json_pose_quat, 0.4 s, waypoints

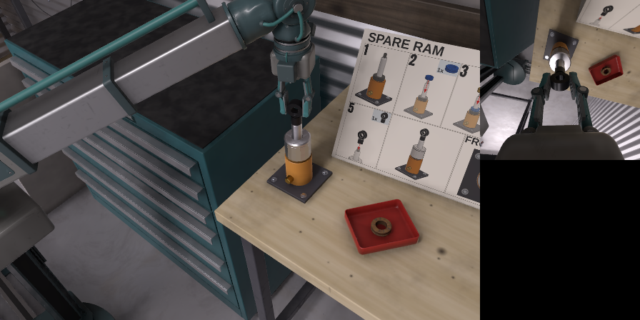R 528 662 1095, 0 0 -100, 94 34 0, 33. Base. Camera 960 117 1646, -54 47 -70, 74 66 -13
{"arm": {"position": [0.528, 0.662, 1.095], "rotation": [0.000, -0.572, -0.820, -0.001], "gripper": 0.033}, "base": [0.000, 0.000, 0.000]}

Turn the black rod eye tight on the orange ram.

{"arm": {"position": [0.529, 0.662, 1.095], "rotation": [0.000, -0.839, -0.544, -0.001], "gripper": 0.049}, "base": [-0.001, 0.000, 0.000]}
